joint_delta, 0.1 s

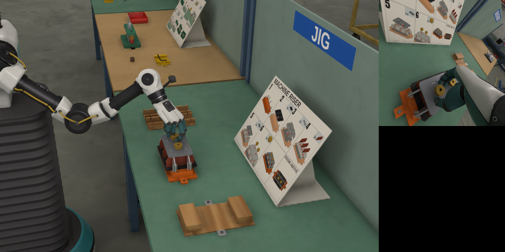R joints 49 13 77 -18 -97 42, 601 -408 100, -1 1 -100, 56 -83 -1, 31, tips 14 23 124, 24 70 125, 6 69 125, -10 41 59, -22 40 54. Torso joints 305. Base. Camera 266 -1795 960, 24 83 -50, 96 -27 1

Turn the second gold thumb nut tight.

R457571587713542287501t501500500i500500500m500501500r500499504l501500504 B500500500
